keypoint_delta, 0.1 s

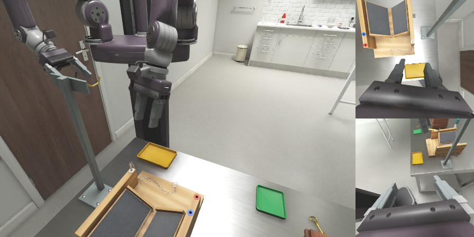R -366 259 642, 72 64 -27, -33 -3 -94, 94. L -87 297 438, -22 94 -27, -78 0 63, 50. Base. Camera 1377, 1 56 83, 100 -1 0

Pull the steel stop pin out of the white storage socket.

R500500500499500500500500500 L478523465501500490509500501 B500500500
